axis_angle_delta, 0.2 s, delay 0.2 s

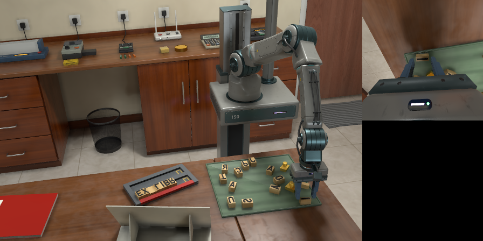R 635 70 41, 0 0 -100, -6 -100 0, 44. Base. Camera 1617 -417 928, -87 7 -49, 11 99 -5

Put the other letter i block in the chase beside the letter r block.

position: 0.0 0.0 -1.2; rotation: 0.11 -0.95 -0.29 0.1
base: 0.0 0.0 0.0
